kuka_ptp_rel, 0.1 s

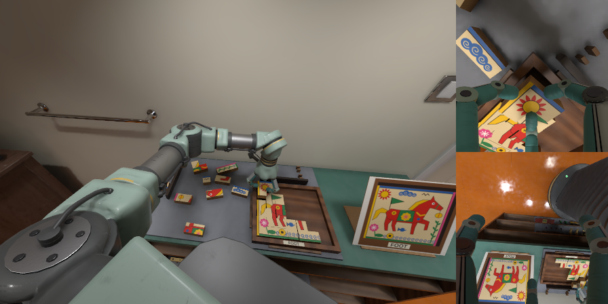R joints 115 85 -84 136 -120 141 90, 266 -384 1098, 0 0 -100, 0 100 0, 142, tips 0 -82 147, 71 41 147, -71 41 147. L joints 73 27 -86 85 -137 101 35, 540 141 828, 0 0 -100, 99 15 0, 40, tips 0 27 133, 24 -15 133, -25 -15 134. Torso joints 378. Base. Camera 96 42 1419, 63 39 -68, 52 -85 0

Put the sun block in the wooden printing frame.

L: PTP_REL {A1 -0.30, A2 -0.15, A3 -0.02, A4 -0.47, A5 -0.06, A6 -0.36, A7 -0.11}
L: GRIP(25.3)
